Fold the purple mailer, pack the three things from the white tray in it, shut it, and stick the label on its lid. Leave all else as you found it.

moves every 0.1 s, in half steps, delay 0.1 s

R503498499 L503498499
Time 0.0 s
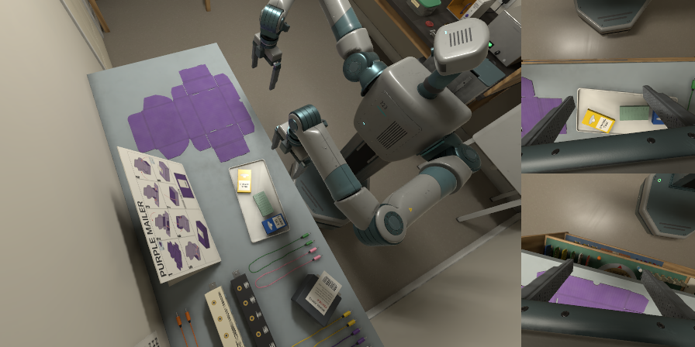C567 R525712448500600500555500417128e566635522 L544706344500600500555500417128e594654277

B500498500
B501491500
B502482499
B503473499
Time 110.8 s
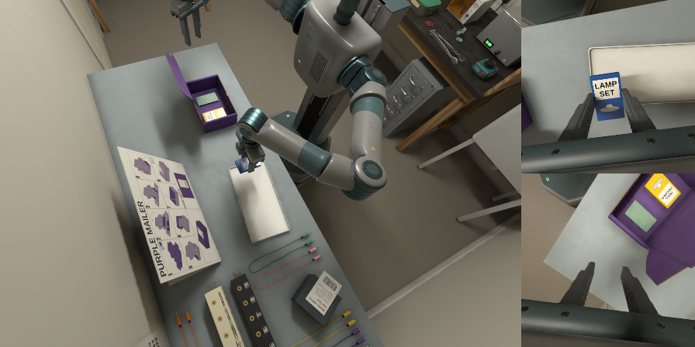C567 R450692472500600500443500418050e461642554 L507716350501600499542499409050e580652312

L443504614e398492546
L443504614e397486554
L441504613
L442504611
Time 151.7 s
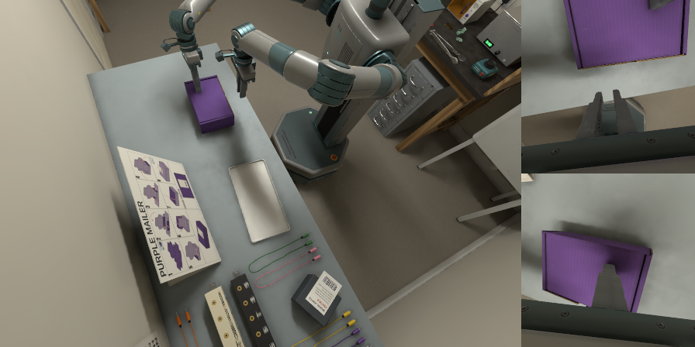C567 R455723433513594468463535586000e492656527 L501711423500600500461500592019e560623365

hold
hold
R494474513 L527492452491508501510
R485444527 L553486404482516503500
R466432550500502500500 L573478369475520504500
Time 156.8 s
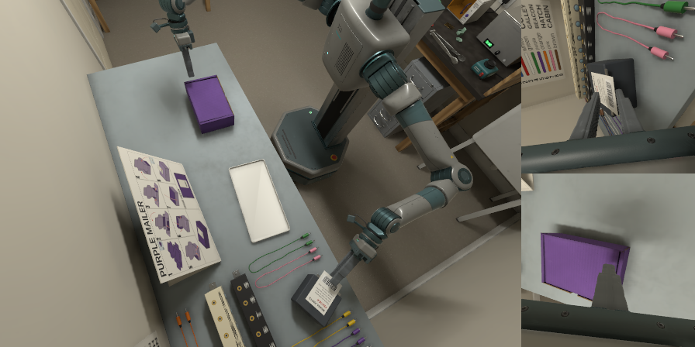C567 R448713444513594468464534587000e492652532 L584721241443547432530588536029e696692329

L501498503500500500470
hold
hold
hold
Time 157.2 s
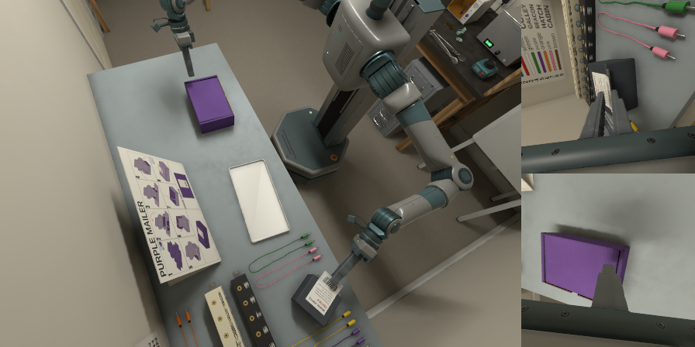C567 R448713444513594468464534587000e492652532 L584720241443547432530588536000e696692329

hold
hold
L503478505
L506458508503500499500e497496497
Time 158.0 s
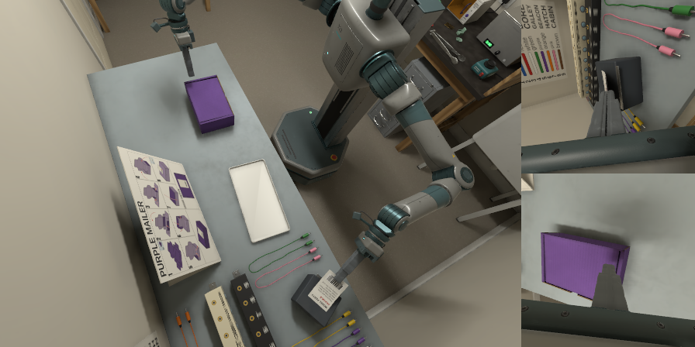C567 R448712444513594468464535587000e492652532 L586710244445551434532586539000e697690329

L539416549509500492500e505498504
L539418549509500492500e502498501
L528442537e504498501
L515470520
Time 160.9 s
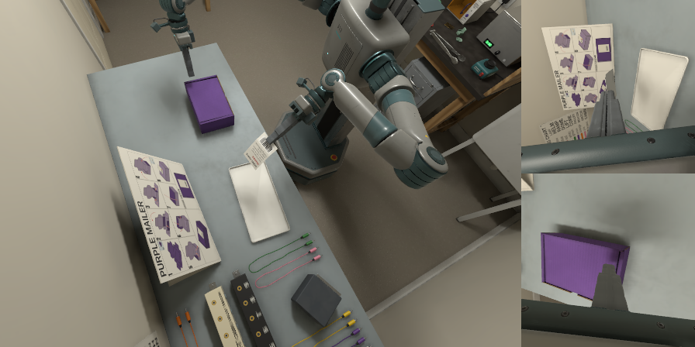C567 R448713444513594468464534587000e492652532 L521681355432557454548582531000e613638320

L410508630502510501500e346466571
L410512630500510500500e352474577
L410518630500512500500e360484584
L410522630500512500500
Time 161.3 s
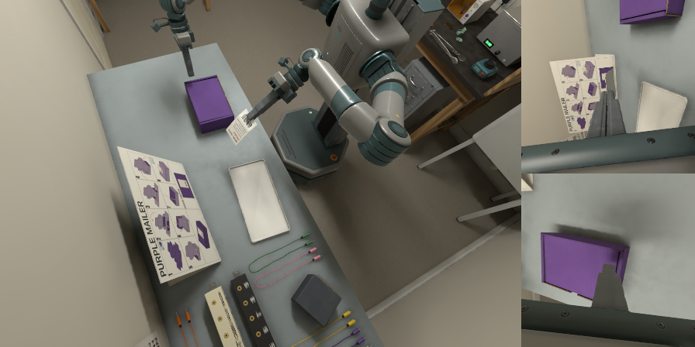C567 R448713444513594468464534587000e492652532 L504683379430557458550582529000e586632334

L411528626502512501500
L411532626501512503500
L412538625499512502500e392524597
L414542625499512502500e399528601
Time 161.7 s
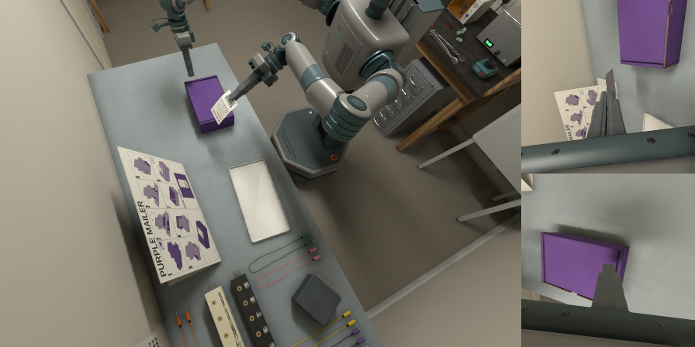C567 R448713444513594468464535587000e492652533 L488689402427558463552582526000e564634352

L414542623499512502500e409530602
R502498501 L419540616502510501500
R502498501502500501500 L444526578
L475512538
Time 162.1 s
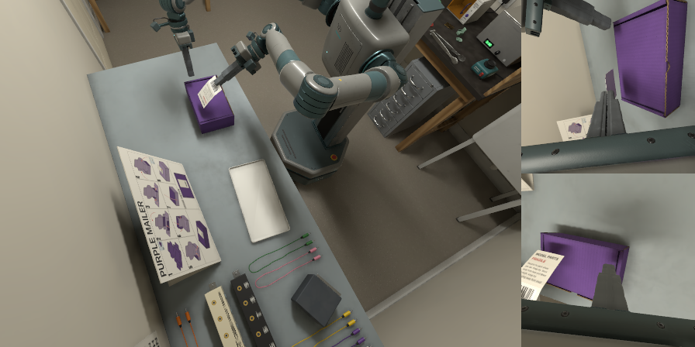C567 R448713444513594468464535587000e492651532 L473697424425558467553582523000e550639369

R503496497 L496500507499502502500
hold
L503498497499502502500
R502498501
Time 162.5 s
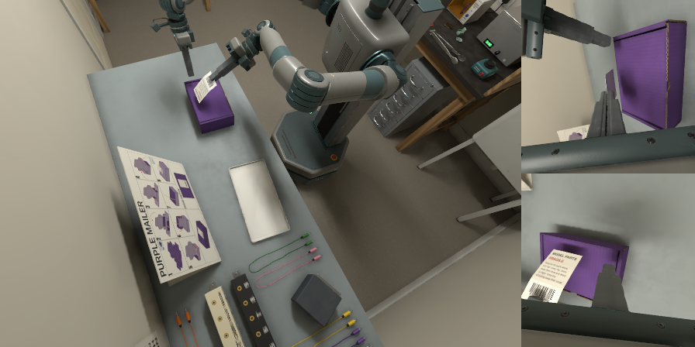C567 R448712444513594469464534587000e492651532 L471697427425557468553582522000e549639370

hold
hold
hold
L503498497
R505498497 L506498496
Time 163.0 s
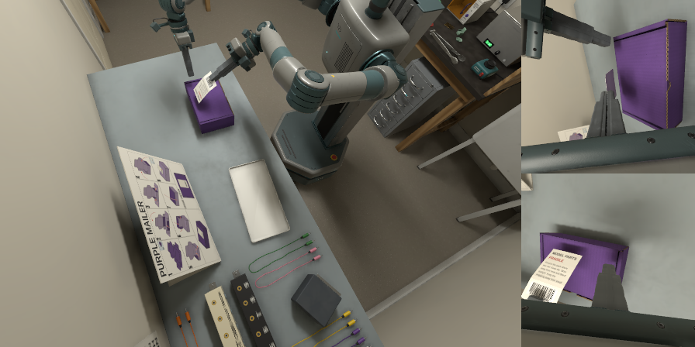C567 R448713444513594469464534587000e492651532 L471698427424557468553582522000e550639370

hold
hold
hold
L501512498
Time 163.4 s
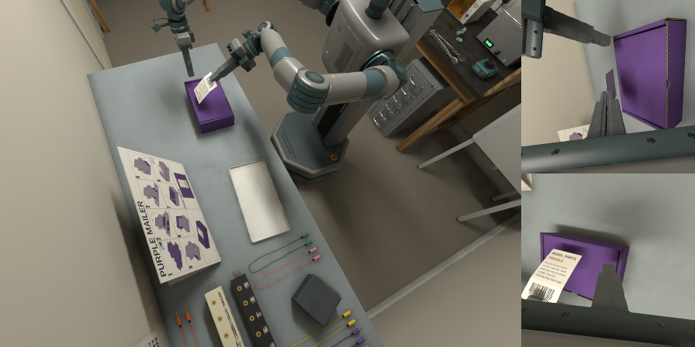C567 R448713444513594469464534587000e492651532 L471698426424557468553582522000e550639370

R503496499 L498526499
L496536499
L496536499
L500532500502500501500
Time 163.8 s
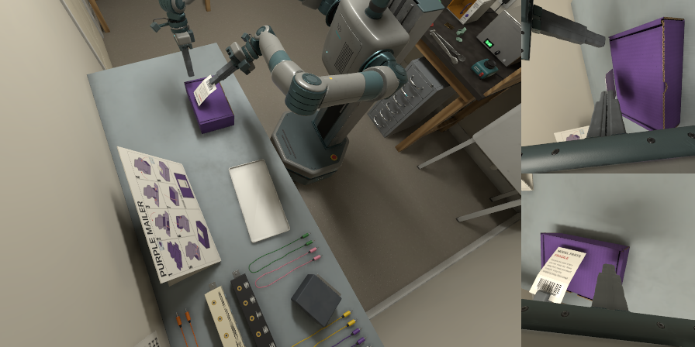C567 R448712444513594469464534587000e492651532 L470703426424557468553582522000e548643370

L504526501
L509526503
L515532505
L521542507
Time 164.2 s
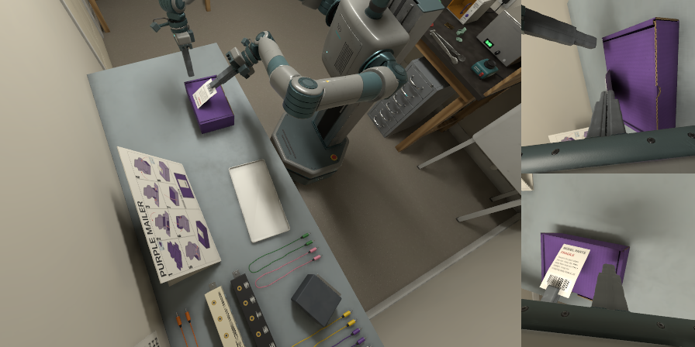C567 R448712444513594469464534587000e492651532 L471709426424557469553582522000e547647370

R506500496 L523546508
R517508468 L519540506
R530516434 L515530505
R540522412499500502500 L512522502e496510505
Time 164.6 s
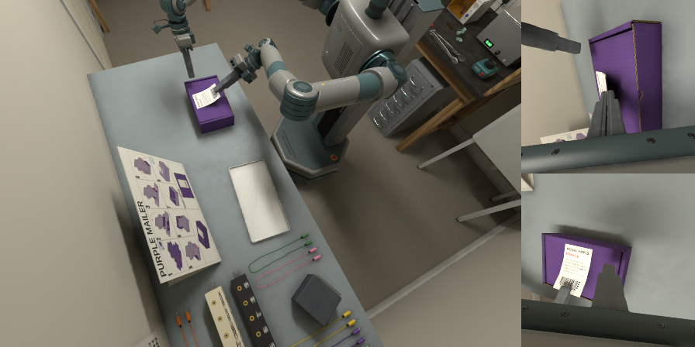C567 R450714439513594469464534587000e492652528 L474716428424557469553582522000e546652371

R542522406 L510522501e496508505
R542522406 L508518503e497510503
R540524412 L508514503e496516499
R530534441 L506510502e497510501
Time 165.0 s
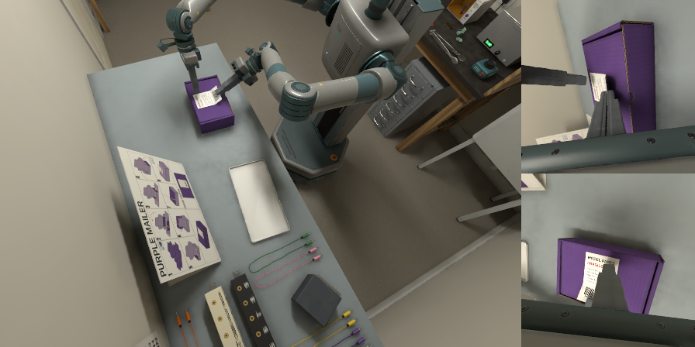C567 R456718422513594469464534587000e493654516 L476720428424557469553582522000e545653371

R518538472 L504504501500500500514e499508497
R508530494 L500498500
L500494500501500498500
L520488509502500494500
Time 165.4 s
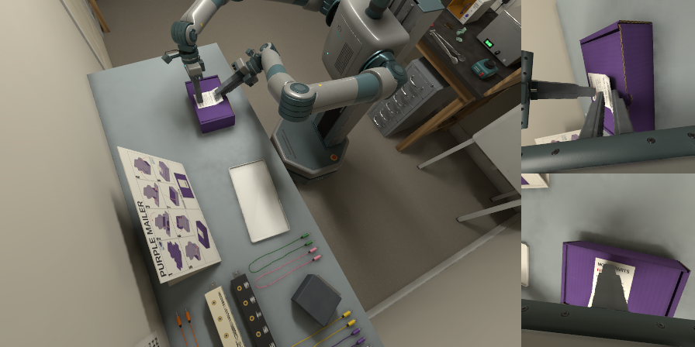C567 R458723418512594468464534587000e493656514 L476720428424557469553582522014e545654371

L544488519503500491500
L566486530506502487500
L566486529506500487500
L547492518
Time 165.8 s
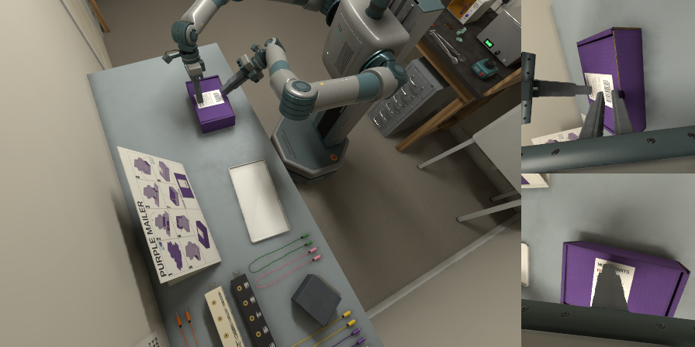C567 R459723418512594468464534587000e493656514 L485718432428563471558578524014e545651372

hold
hold
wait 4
L499500502
hold
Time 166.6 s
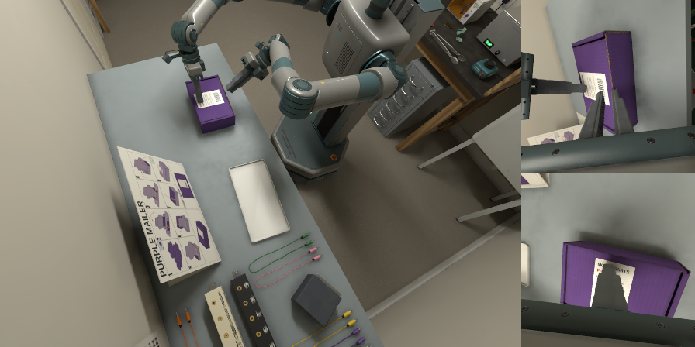C567 R459723418512594468464534587000e493656514 L488718433429564471559577525014e545651372

hold
hold
R502488501 L516474463502500494500
R508472503 L531450426503502491536e557460418
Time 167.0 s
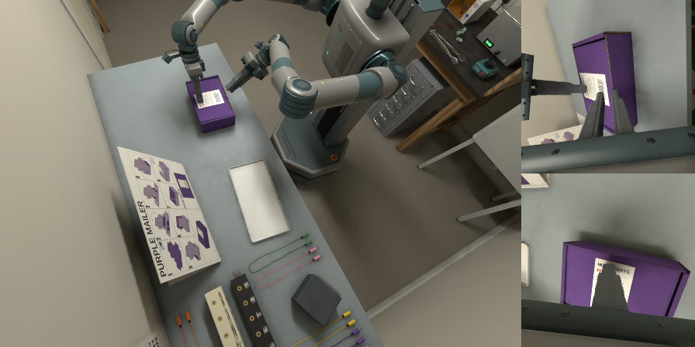C567 R459723418512594468464534587000e493656513 L488718433429565471560576525014e546650371

R535472514 L539438395508500484500e584448387
R565484526500500500500 L540444387510500478500
R559512526 L536450386511500472500
R533532515 L532454384513500468500
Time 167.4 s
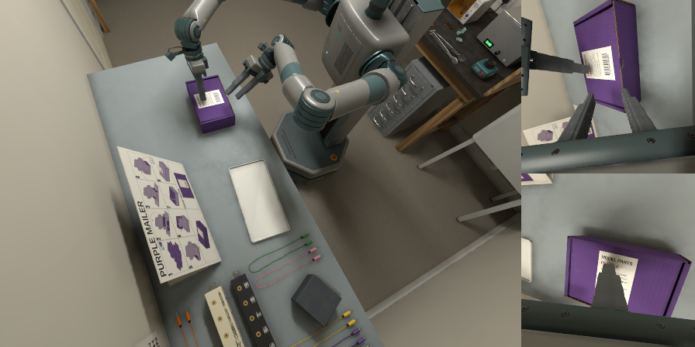C567 R465720421512594468464534587000e492652521 L493708415437573474567568528050e562642351

R509532505 L529456381515500469500
R502514501 L527460387514500471500
R502488501 L520472422509500480500
R507472504
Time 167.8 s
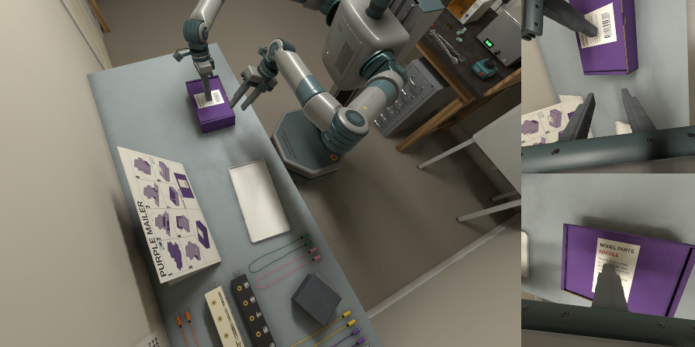C567 R467723422512594468464534587000e492654522 L498701394452585481579552532050e578640336

R535472516 L503496492
R562486529
R556514527
R533530515e497510514
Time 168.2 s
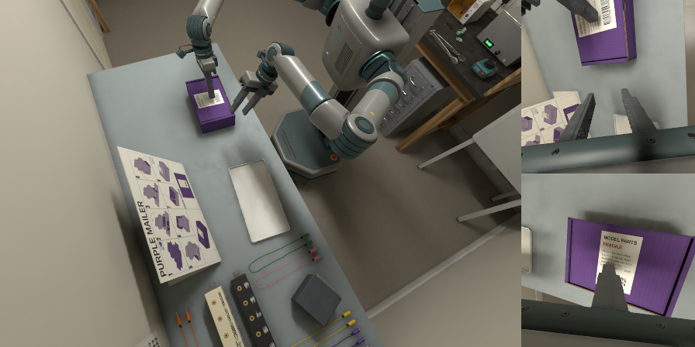C567 R474720424512594468464534587000e492651528 L499700392454587481580550533050e579640335

R509530503e498512499 Le499496502
L500500500
hold
hold
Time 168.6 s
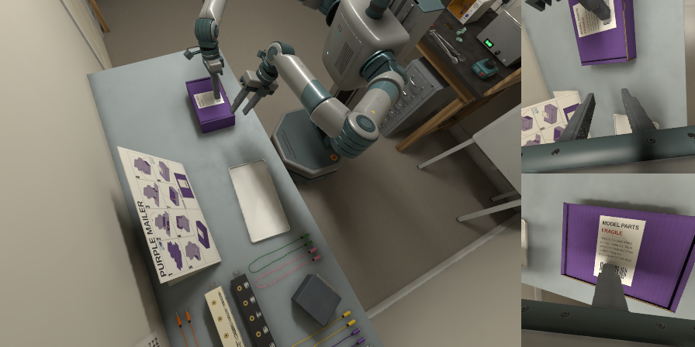C567 R476723425512594468464534587000e492651528 L499700392454587481580550533050e579639336

R502508501
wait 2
R500466506
R496426518500500500540
R489406547498500499540
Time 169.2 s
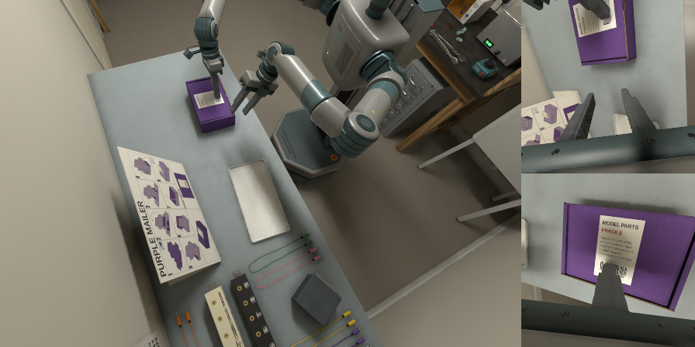C567 R476719426512594468464534587006e493649529 L498700391454587481580550533050e579639336

R482418578500500500540
R476436604500500500513
R471446611
R469450612
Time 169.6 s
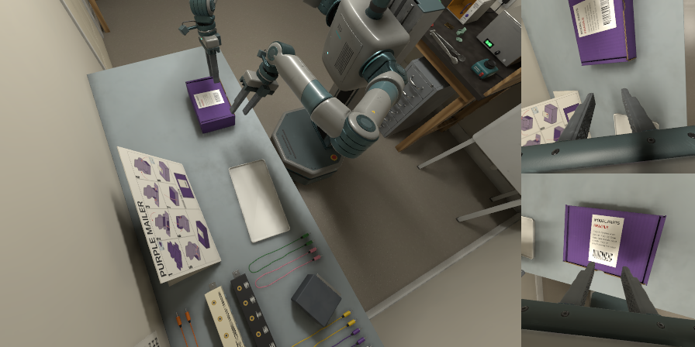C567 R472706442512594468464534587050e495644544 L499700392454587481580550533050e579639336

R471452613
R473452613e519488576
R475456607
R482468572
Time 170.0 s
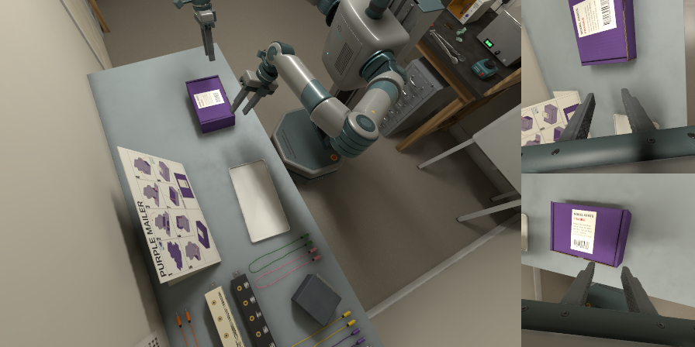C567 R466697462512594468464535587050e499642559 L499700392454587481580550533050e579639336

R492484535
hold
hold
hold
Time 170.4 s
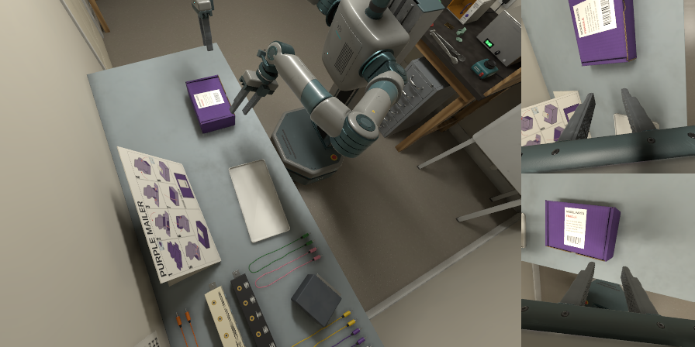C567 R465696467512594468464534587050e500642562 L498700392454587481580550533050e579639336

hold
hold
hold
hold
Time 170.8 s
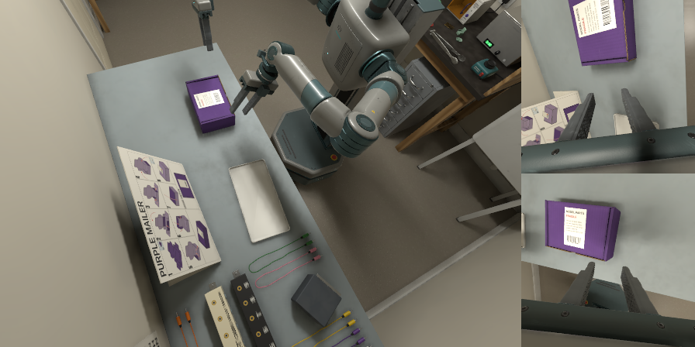C567 R465695467512594468464534587050e500642562 L499700392454587481580550533050e579639336

hold
hold
hold
hold
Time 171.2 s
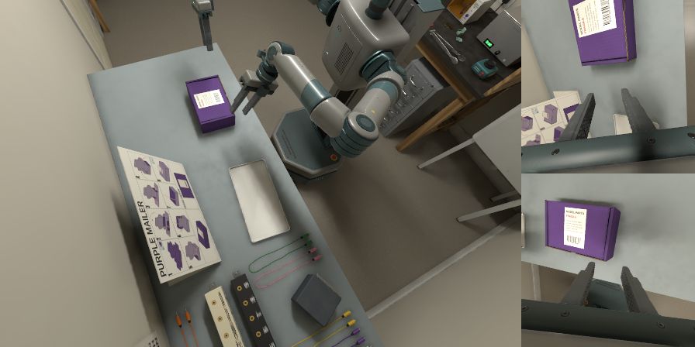C567 R465696467512594468464534587050e500642562 L499700392454587481580550533050e579639336

done
